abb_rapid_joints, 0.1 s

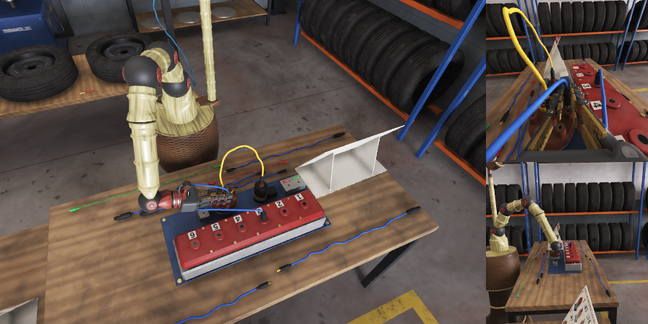R joints 27 33 31 88 67 84 27, 592 5 167, 16 94 -29, 99 -17 0, 14. Torso joints 218. Base. Camera 1163 -218 1059, -59 30 -75, 44 90 1
MoveAbsJ [27.2,32.9,30.5,88.4,67.2,83.6,26.7], vmax, fine, tool0;
g_MoveTo 14.2;
Set_torso [218.1];
Set_base [0.0,0.0,0.0];

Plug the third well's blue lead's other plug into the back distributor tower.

MoveAbsJ [29.0,31.7,31.6,90.2,69.0,81.8,25.2], vmax, fine, tool0;
g_MoveTo 0.3;
